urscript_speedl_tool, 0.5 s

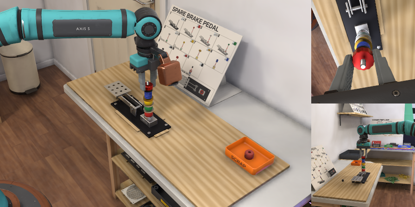R -33 706 1128, 0 100 0, 81 0 59, 32. Camera 887, -1 57 82, 100 1 0

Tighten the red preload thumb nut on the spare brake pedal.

speedl(in_tool([0.000, -0.001, -0.001, 0.01, 0.00, 0.01]), a=5)
rq_move(143)
